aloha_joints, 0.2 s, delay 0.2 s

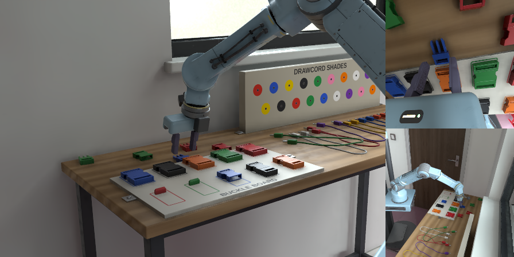R joints 35 50 38 85 148 -51 53, 680 -153 840, 25 -9 -96, -35 -94 0, 41. Torso joints 430. Base. Camera -1 738 1160, 58 -78 -24, -80 -60 -3
[0.613, 0.879, 0.656, 1.478, 2.583, -0.899, 0.926, 0.57, 0.430, 0.000, 0.000, 0.000]

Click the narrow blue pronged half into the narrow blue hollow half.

[0.607, 0.886, 0.649, 1.476, 2.578, -0.900, 0.930, 0.57, 0.430, 0.000, 0.000, 0.000]
